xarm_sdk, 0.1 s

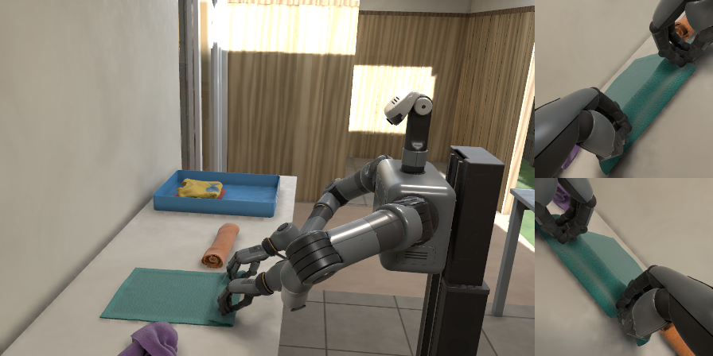R 540 -80 819, 32 0 -95, 90 30 31, 0, tips 18 48 118, 25 59 123, 6 61 122, -14 61 121. L 529 91 820, 32 2 -95, -92 24 -31, 0, tips 18 -51 116, 25 -59 122, 6 -59 121, -14 -63 121. Base. Camera 321 1264 1605, 10 -95 -30, -99 -11 3
right.set_servo_cartesian([539.8, -80.2, 818.9, 161.9, 5.4, 106.9])
right.set_gripper_position(0)
right.move_thumb(18.1, 47.6, 117.7)
right.move_index(24.6, 58.8, 123.0)
right.move_middle(5.6, 61.2, 122.2)
right.move_ring(-13.9, 61.4, 121.0)
left.set_servo_cartesian([529.3, 91.0, 819.9, -162.1, 5.2, -102.8])
left.set_gripper_position(0)
left.move_thumb(17.8, -51.1, 116.3)
left.move_index(24.6, -58.6, 122.4)
left.move_middle(5.6, -59.3, 121.5)
left.move_ring(-14.0, -62.7, 121.2)
base.move(0.0, 0.0, 0.0)

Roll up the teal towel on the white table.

right.set_servo_cartesian([542.8, -81.1, 818.0, 158.4, 5.9, 106.5])
right.move_thumb(20.1, 62.6, 109.7)
right.move_index(23.7, 44.7, 117.7)
right.move_middle(5.6, 54.6, 121.0)
right.move_ring(-13.9, 58.3, 121.0)
left.set_servo_cartesian([531.3, 91.1, 819.0, -158.7, 5.9, -102.5])
left.set_gripper_position(79)
left.move_thumb(16.8, -36.1, 123.3)
left.move_index(24.6, -60.6, 124.4)
left.move_middle(5.6, -60.3, 124.5)
left.move_ring(-14.0, -57.7, 121.3)
base.move(-0.3, 0.0, 0.0)
